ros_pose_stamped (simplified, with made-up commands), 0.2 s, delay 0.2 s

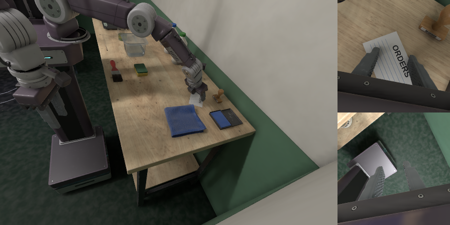R 380 125 153, 0 0 -100, 93 -36 0, 40. L 258 758 19, -18 51 -84, 94 33 0, 59. Camera 781 271 574, -58 36 -73, 37 92 15
right_pose: {position: {x: 0.3805, y: 0.1252, z: 0.1531}, orientation: {x: -0.824, y: -0.567, z: 0.000, w: 0.001}}
right_gripper: {position: 0.0399}
left_pose: {position: {x: 0.2583, y: 0.7584, z: 0.0189}, orientation: {x: -0.554, y: -0.783, z: -0.165, w: 0.231}}
left_gripper: {position: 0.0594}

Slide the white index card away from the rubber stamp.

right_pose: {position: {x: 0.3806, y: 0.1255, z: 0.1531}, orientation: {x: -0.824, y: -0.567, z: 0.000, w: 0.001}}
left_pose: {position: {x: 0.2544, y: 0.7516, z: 0.0136}, orientation: {x: -0.517, y: -0.810, z: -0.149, w: 0.233}}
left_gripper: {position: 0.0595}
